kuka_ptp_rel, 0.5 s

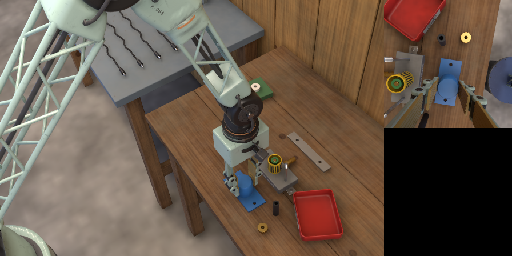R joints 5 39 120 0 21 -95, 680 -52 49, 0 0 -100, -100 -1 0, 51. Torso joints 161. Camera 313 -652 1140, 24 60 -76, 86 -50 -12

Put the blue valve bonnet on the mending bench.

PTP_REL {A1 -0.02, A2 0.03, A3 -0.03, A4 0.04, A5 0.09, A6 -0.04}
GRIP(61.7)
